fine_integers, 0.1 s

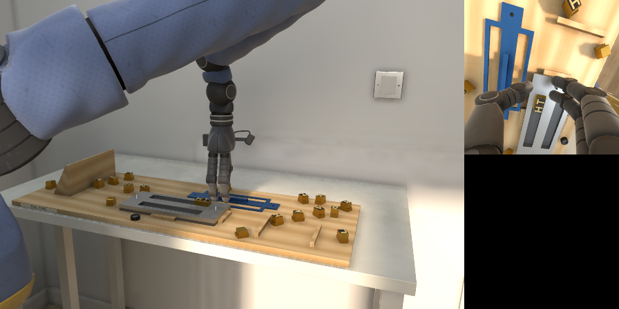R 677 -251 75, -5 -4 -100, -96 -27 6, 31, tips 0 -28 177, 15 27 178, -15 26 178. Base. Camera -232 -723 447, 87 42 -26, 44 -90 1
67683,-25075,7474,24552,-18631,-233,3123,0,-2754,17683,1517,2678,17814,-1517,2560,17767,0,0,0

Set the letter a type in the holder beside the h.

68420,-29432,7478,27411,-14003,-38,3114,0,-2785,17690,1517,2638,17803,-1517,2514,17763,-3,-2,0
